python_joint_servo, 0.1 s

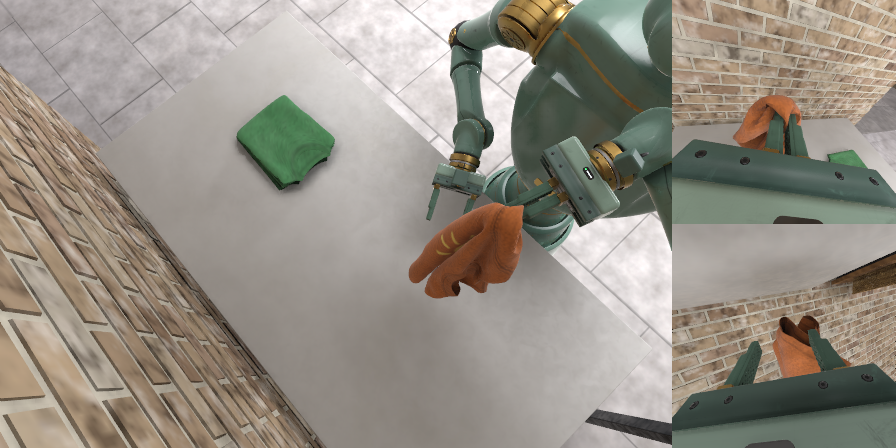R joints -15 33 -32 137 -12 -35 45, 370 -105 959, 86 45 -24, -47 88 0, 66. L joints 111 20 -66 129 86 -122 121, 436 -7 1354, 91 -33 -27, -34 -94 0, 5. Torso joints 363. Base. Camera 729 3 1979, -16 -26 -95, -74 67 -6
right.servo_j([-0.264, 0.577, -0.552, 2.393, -0.214, -0.604, 0.790])
right.gripper.move(0.066)
left.servo_j([1.939, 0.350, -1.154, 2.253, 1.504, -2.126, 2.120])
left.gripper.move(0.005)
torso.move(0.363)
base.move(0.000, 0.000, 0.000)

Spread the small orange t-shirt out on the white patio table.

right.servo_j([-0.255, 0.579, -0.553, 2.392, -0.205, -0.608, 0.791])
left.servo_j([1.938, 0.351, -1.153, 2.254, 1.502, -2.124, 2.117])
left.gripper.move(0.000)
